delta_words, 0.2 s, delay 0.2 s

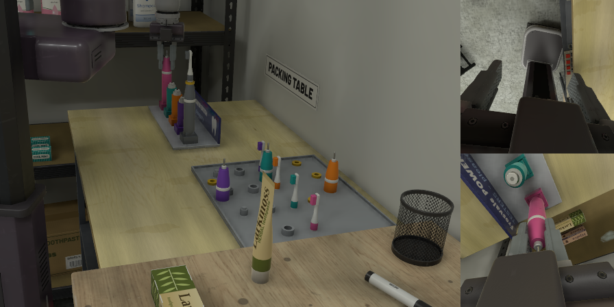R -167 404 1600, -1 100 0, -100 -1 -3, 23. L -539 223 1413, 0 100 0, 100 0 -5, 94. Base. Camera 549, 2 39 92, 100 -5 0

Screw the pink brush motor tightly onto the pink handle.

R right 0 tipaway 0 open 12 L right 0 tipaway 0 B500500500
